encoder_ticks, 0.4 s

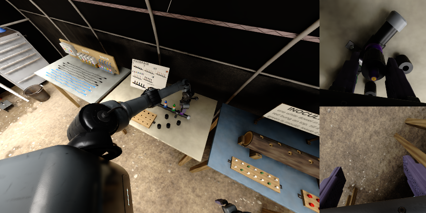R joints 7 -2 -10 92 -2 -99 12, 469 -163 925, 0 0 -100, 0 100 0, 94. L joints 42 38 -17 38 -77 -49 -136, 528 510 932, 0 0 -100, -27 -96 0, 43. Torso joints 596. Base. Head 73 55. Camera 181 69 1719, 16 55 -82, 96 -29 0
2131,2030,1930,3092,2029,919,2186,94,2528,2481,1852,2483,1172,1485,503,43,596,0,0,2048,2883,2672

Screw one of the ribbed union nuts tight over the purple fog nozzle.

2131,2030,1930,3091,2029,921,2186,94,2515,2468,1902,2483,1177,1445,648,43,597,0,0,2048,2883,2672
